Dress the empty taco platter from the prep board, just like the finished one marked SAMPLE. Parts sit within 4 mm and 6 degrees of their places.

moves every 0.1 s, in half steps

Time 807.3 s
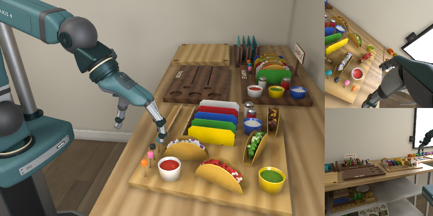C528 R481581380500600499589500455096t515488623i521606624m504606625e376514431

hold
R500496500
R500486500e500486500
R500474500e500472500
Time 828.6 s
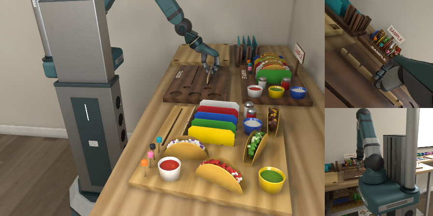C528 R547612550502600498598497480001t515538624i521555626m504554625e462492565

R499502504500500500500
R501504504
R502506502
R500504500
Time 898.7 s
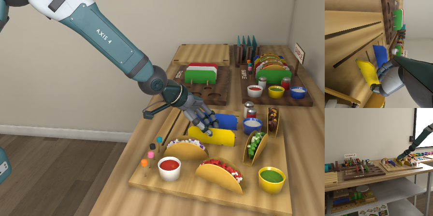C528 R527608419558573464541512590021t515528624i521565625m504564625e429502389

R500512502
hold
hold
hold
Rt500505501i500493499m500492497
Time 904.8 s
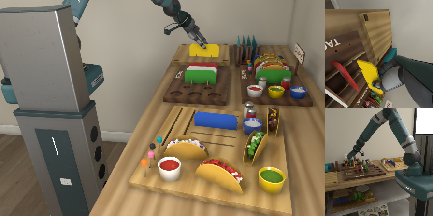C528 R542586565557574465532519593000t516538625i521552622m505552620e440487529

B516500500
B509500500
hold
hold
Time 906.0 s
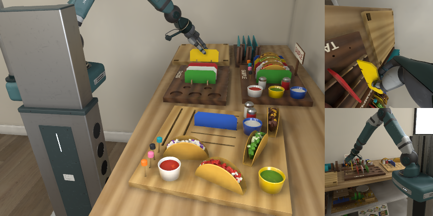C528 R543595569558574464532520593000t516538625i521552622m505552620e445490535

R498536498
R498518500
R498506500
hold
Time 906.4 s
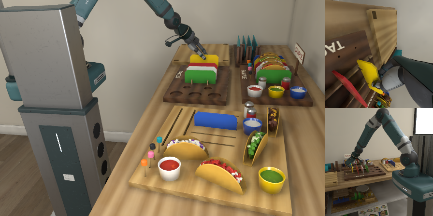C528 R542600569559573465531520593000t516538625i521552622m505552620e448492536

hold
R500502500
R500506500
R500510500
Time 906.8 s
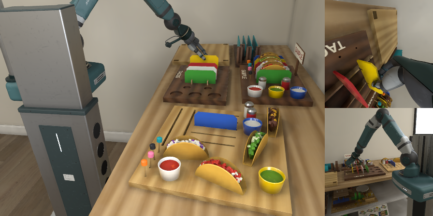C528 R542601569559573465531520593000t516538625i521552622m505552620e448492536

R500512500
R498514500
R498514500
R500514502
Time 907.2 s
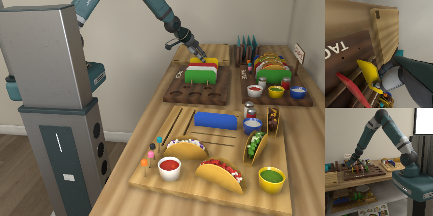C528 R542604569558573465531520593000t516537625i521552622m505552620e449493537

R500512502
R500510500
R500506500
R500504500
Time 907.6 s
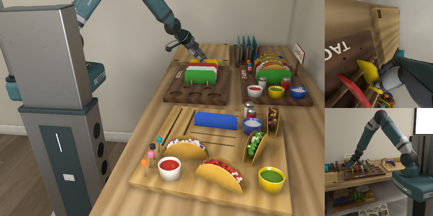C528 R542606569559573465531520593000t516537625i521552622m505552620e451494537

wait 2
Rt500512496i500494497m500495497
Rt500504499i500498499m500498499
Rt500499500i500501500m500501500
R500498500t500497500i500503500m500503500
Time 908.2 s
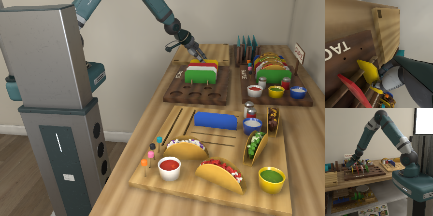C528 R542606569559573465531520593001t515537625i521553622m505552620e451495537

R500490500t500495499i500505500m500505500
R500482500t500491499i500510502m500511503
R500472500t500494499m500509504
R504464501t500497500i500505502m500506504
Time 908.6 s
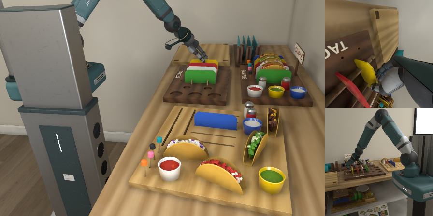C528 R542603569559573465531520593018t515529624i521562624m505562623e449493536

R522470500502504498500
R545478500506508499500i500501501m499501501
R565482501509510497500
R569482502509512495500
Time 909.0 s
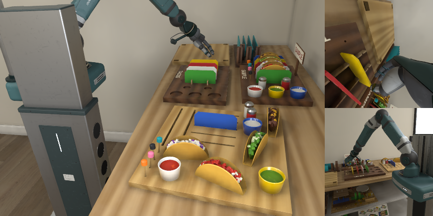C528 R551597569557574464536516592021t515528624i521565625m504564625e451494536

R555484501507508497500
R536488502505506497500
R518494501
Rm500501500
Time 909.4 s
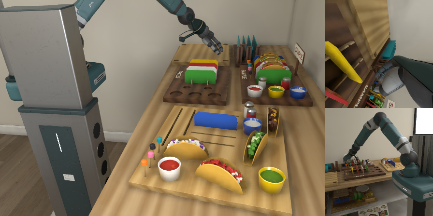C528 R560595569557574465541512590021t515528624i521565625m504564625e454497536

R500498500500500500500
hold
R500500500
hold
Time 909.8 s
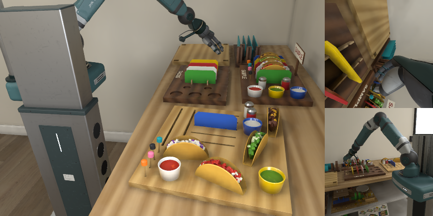C528 R560594569557574465541512590021t515528624i521565625m504565625e454497536

B496500500
B489500500
B480500500
B472500501
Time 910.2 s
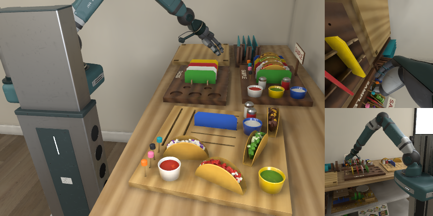C528 R559595565557574464541512590021t515528624i521565625m504565625e454497532

B464500501
B458500501
B452500500
B446500500
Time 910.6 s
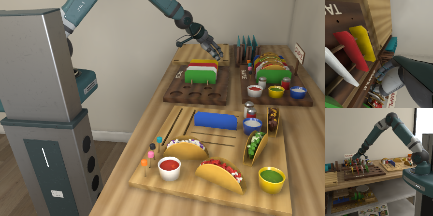C528 R555595545557574465541512591021t515528624i521565625m504565625e450497514

B441500501
B437500501
B434500501
B432500501
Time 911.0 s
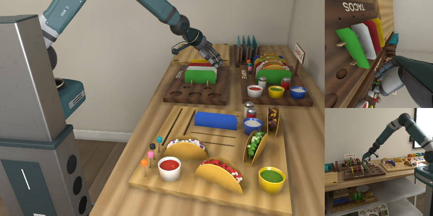C528 R549595517557574465541512591021t515528624i521565625m504565625e445497487

B430500501
B430500501
B432500501
B433500501
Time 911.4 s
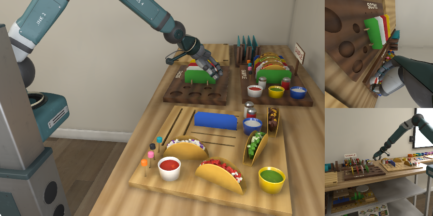C528 R544594491557574465540512591021t515528624i521565625m504565625e439497457

B436500501
B439500501
B444500501
B449500500
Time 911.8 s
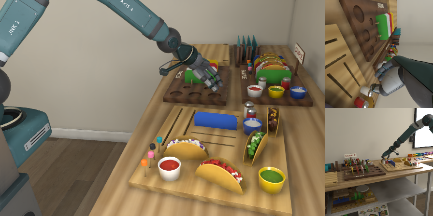C528 R538594465557574465540512591021t515528624i521565625m504565625e433497431

B455500500
B462500500
B469500501
B477500501
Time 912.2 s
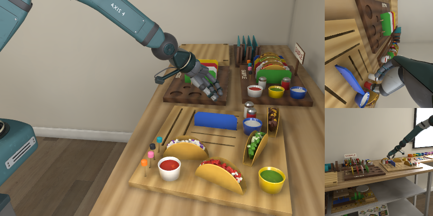C528 R535594447557574465540512591021t515528624i521565625m504565625e430497414

B484500500
B493500500
hold
hold
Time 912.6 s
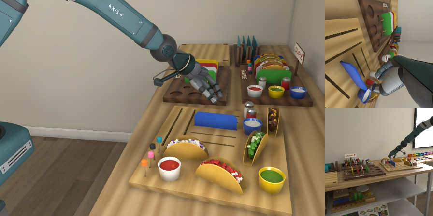C528 R534595444557574465540512591021t515528624i521565625m504565625e429497410

hold
hold
R499512496
R500526490
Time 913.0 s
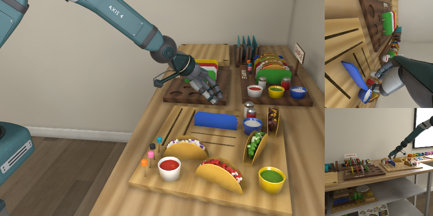C528 R534596443557574465540512591021t515528624i521565625m504565625e430497410

R499538482498502498500
R499546480
R498546487
R499542496
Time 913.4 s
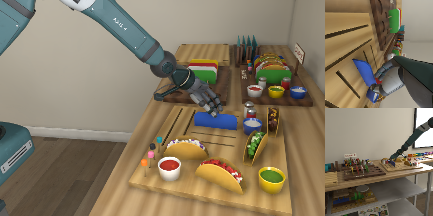C528 R534606440558573464541512590021t515528624i521565625m504565625e434501410

R500530500
R500520500
R500510500
hold
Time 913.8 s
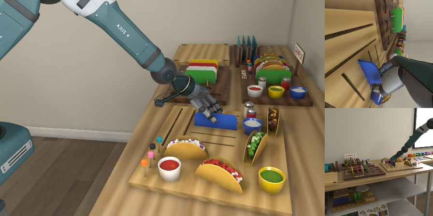C528 R534610440558573464541512590021t515528624i521565625m504565625e436503411

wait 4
R500500502
hold
hold
hold
Rt500506500i501494499m500493497
Ri501492498
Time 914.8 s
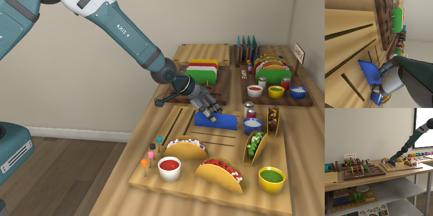C528 R534610440558573464541512590019t516530624i521563625m504563624e436503411

Rt500507500i500492498m500493498
Rt500508499i499493497m501494498
Rt501508499i499493498m501494498
Rt501507499i500494498m501494498
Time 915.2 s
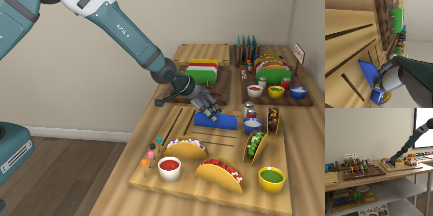C528 R534610440558573464541512590003t516537624i521555623m504555621e436503411

Rt501509498i500494498m500494498
Rt501511497i500493497
Rt500513496i500493497m500494497
Rt500514495i499492496m500493496
Rt500515495
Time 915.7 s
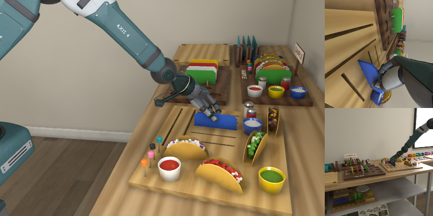C528 R534610440558573464541512590000t516538625i522553622m504552621e436503411

Rm500493495
R500498500
R500492500
R500484500
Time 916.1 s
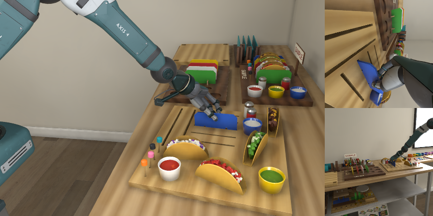C528 R534609440558573464541512590000t515537625i521552622m503552620e436503411

R500474500
R498464500
R487462504500498502500
R472464507497496504500
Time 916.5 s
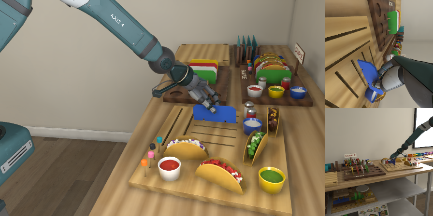C528 R532601441558573464540513591000t515537625i521553622m503551619e432499410

R460454509495494503500
R452444510495492503500
R452446510495492505500
R458454511495492505500
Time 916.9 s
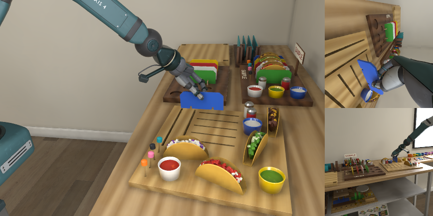C528 R523591443558574465535517592000t515537625i521553622m503551619e421491408

R468466509495494503500
R481476505498496502500
R491488503
R498498502
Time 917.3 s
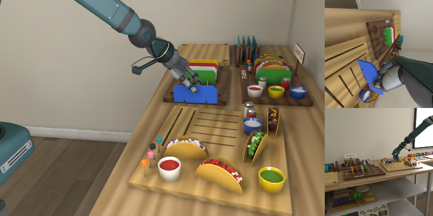C528 R518586444558574465531519593000t515537625i521553622m503551619e416487407

hold
hold
hold
B504500500
B511500500
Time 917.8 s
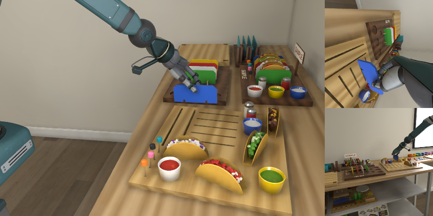C528 R518586445558574466531519593000t515537625i521553622m503551619e416488407

B520500500
B528500500
B535500499
B541500499
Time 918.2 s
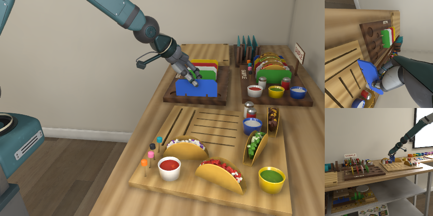C528 R521586458558574465531519593000t515537625i521553622m503551619e418488418

B547500499
B553500499
B558500499
B562500499
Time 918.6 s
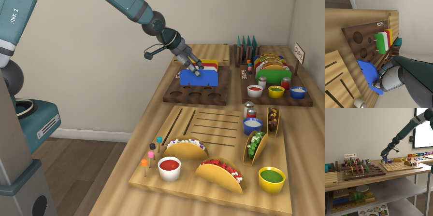C528 R525586478558574465532519593000t515537625i521553622m503551619e423488441

B566500499
B568500498
B569500498
B570500499
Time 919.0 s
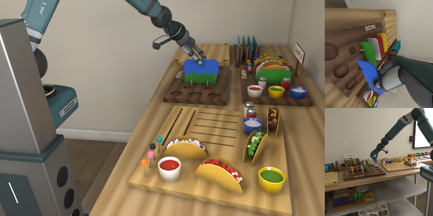C528 R531586507558574465532519593000t515537625i521553622m503551619e429488470

B569500499
B568500499
B566500499
B563500499
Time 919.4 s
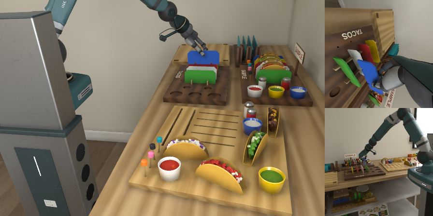C528 R537586540557574465532519593000t515537625i521553622m503551619e434488500

B559500499
B554500499
B548500499
B542500499
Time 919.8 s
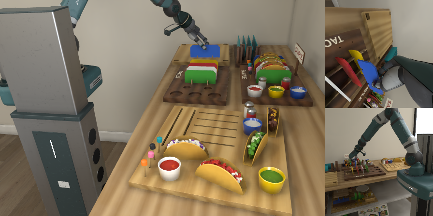C528 R542586562557574465532519593000t515537625i521553622m503551619e439488523

B535500499
B528500499
B520500499
B513500500
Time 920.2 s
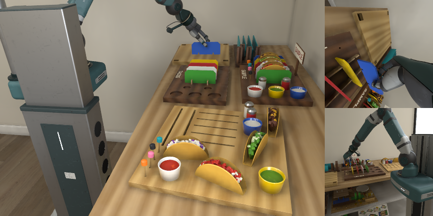C528 R545586573557574464533519593000t515537625i521553622m503551619e442488536

hold
hold
hold
hold
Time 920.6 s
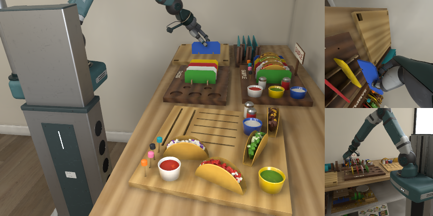C528 R545586573557574465533519593000t515537625i521553622m503551619e442488537

hold
R501514506
R502528514500498502500
R502546525497496504500
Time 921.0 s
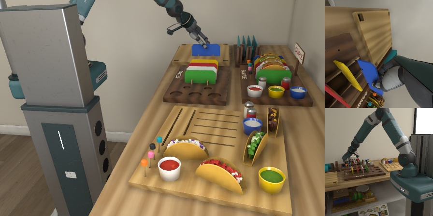C528 R545590576557574465531520593000t515537625i521553622m503551619e444489538

R501558531497494504500
R501552527499496504500
R501536520500498502500
R498518512500498502500
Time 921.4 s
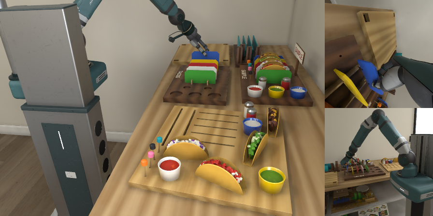C528 R545600581556575466528521594000t515537625i521553622m503551619e450494543

hold
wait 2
R502502500
R502506500
R500510500
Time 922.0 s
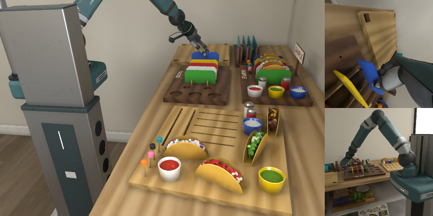C528 R545601581556576466528522594000t515537625i521553622m503551619e451495543

R500510500
R500512500
R500514500
R500516500
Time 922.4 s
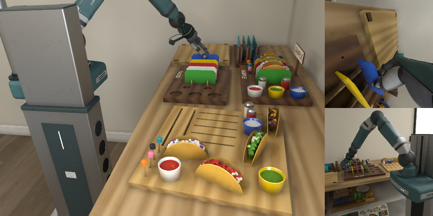C528 R545604581556576466528522594000t515537625i521553622m503551619e452496544

R500514500
R500510500
hold
R500502500
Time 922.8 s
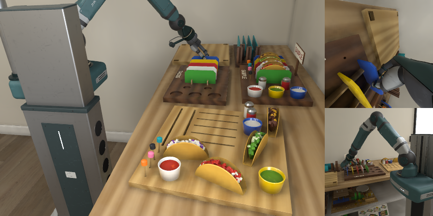C528 R545606581556576466528522594000t515537625i521553622m503551619e453497544

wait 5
R500500498
hold
hold
hold
Rt500503499i500496498m501497498
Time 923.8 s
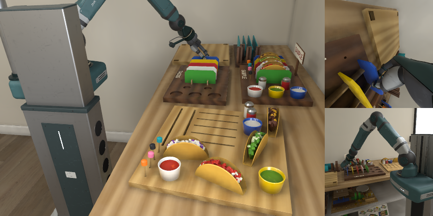C528 R545606581556576466528522593000t515537625i521553622m503551619e454497544

Rt501500500i500499500m500499500
Rt500498500i500502500m500502500
R500498500t500497500i500505501m499505501
R500490500t499492499i500509501m499510502
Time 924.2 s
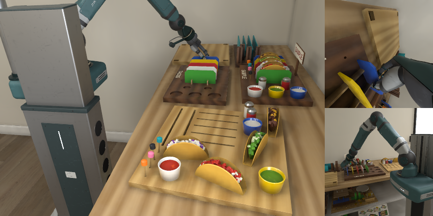C528 R545606581556576466528522593004t516534625i521555622m503553619e453497544

R500482500i500511502m500510504
R498470500t500496499i500506502m501507504
R498462498t500499500m502504503
R495456491502504502500i500500501m501502502
